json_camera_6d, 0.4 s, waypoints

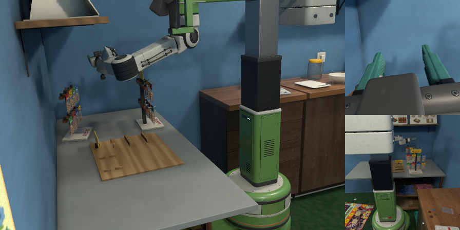R -435 -336 1899, -41 -40 82, 89 -39 25, 64. Base. Camera 1459, -6 -96 -29
{"arm": {"position": [-0.435, -0.336, 1.899], "rotation": [-0.219, -0.831, -0.511, 0.886, -0.390, 0.253], "gripper": 0.064}, "base": [0.000, 0.000, 0.000]}

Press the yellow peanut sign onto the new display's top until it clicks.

{"arm": {"position": [-0.402, -0.239, 1.871], "rotation": [-0.141, -0.982, -0.123, 0.981, -0.155, 0.115], "gripper": 0.064}, "base": [0.000, 0.000, 0.000]}
